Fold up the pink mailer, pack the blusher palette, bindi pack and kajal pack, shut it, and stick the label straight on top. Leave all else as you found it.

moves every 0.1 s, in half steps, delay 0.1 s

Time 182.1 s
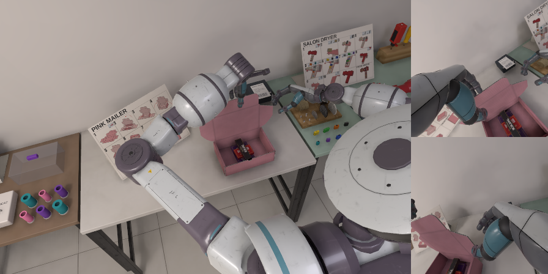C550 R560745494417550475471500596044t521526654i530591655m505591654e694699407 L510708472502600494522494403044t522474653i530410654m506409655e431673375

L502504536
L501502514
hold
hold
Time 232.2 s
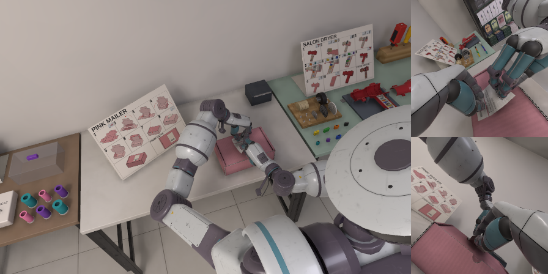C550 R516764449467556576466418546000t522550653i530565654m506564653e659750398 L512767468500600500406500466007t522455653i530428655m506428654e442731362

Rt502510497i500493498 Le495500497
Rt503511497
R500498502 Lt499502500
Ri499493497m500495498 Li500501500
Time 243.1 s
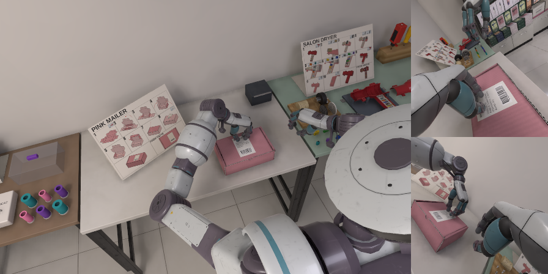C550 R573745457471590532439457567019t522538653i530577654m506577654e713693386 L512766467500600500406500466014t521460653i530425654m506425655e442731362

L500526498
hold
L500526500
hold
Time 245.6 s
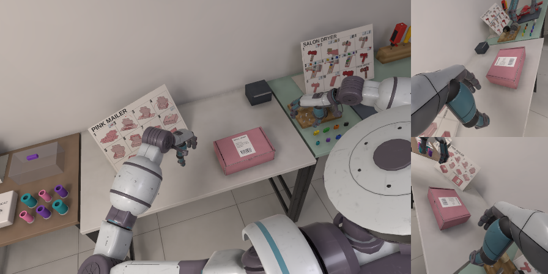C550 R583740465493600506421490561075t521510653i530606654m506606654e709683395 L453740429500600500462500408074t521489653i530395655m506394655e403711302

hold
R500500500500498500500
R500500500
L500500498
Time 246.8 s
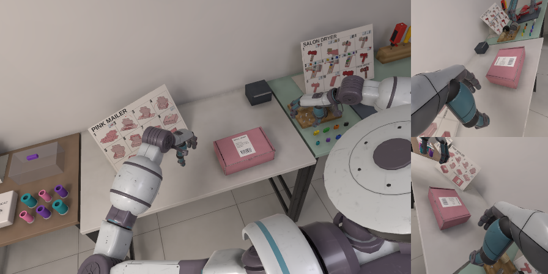C550 R583740465493600506421490560075t521510653i530606654m506606654e709683395 L453740429500600500462500408074t521489653i530395655m506394655e403710302

hold
hold
hold
hold
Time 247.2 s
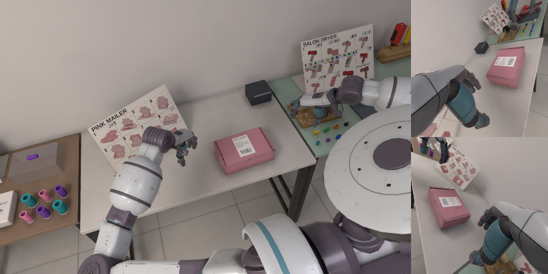C550 R583740466493600506421490560075t521510653i530606654m506606654e709683395 L453740429500600500462500408074t521489653i530395655m506394655e403710302

done
